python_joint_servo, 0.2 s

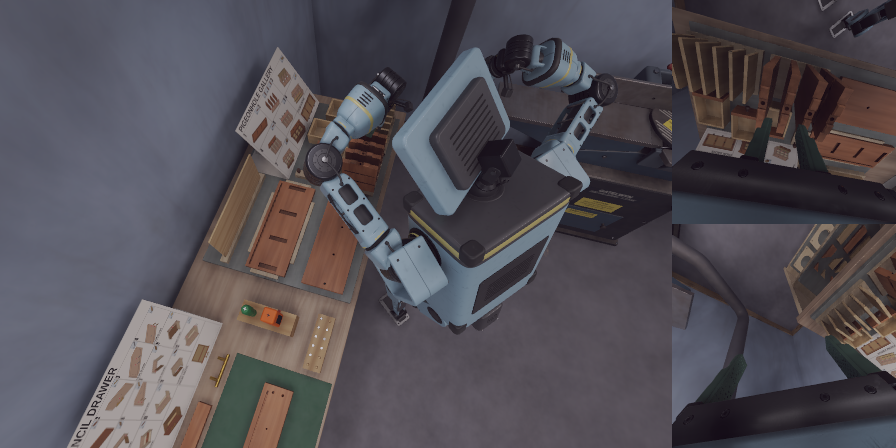R joints 125 74 -74 125 -88 96 -130, 427 -345 314, 42 1 -91, -1 100 1, 110. L joints 130 13 -91 89 100 -98 116, 489 37 281, 15 12 -98, -67 74 -1, 34. Torso joints 461. Base. Camera -71 498 1182, 34 -18 -92, -53 -85 -3
right.servo_j([2.181, 1.294, -1.299, 2.182, -1.542, 1.677, -2.260])
right.gripper.move(0.110)
left.servo_j([2.274, 0.235, -1.597, 1.545, 1.744, -1.719, 2.033])
left.gripper.move(0.034)
torso.move(0.461)
base.move(0.000, 0.000, 0.000)

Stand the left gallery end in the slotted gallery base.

right.servo_j([2.180, 1.294, -1.300, 2.182, -1.542, 1.676, -2.261])
left.servo_j([2.268, 0.238, -1.614, 1.559, 1.737, -1.701, 2.039])
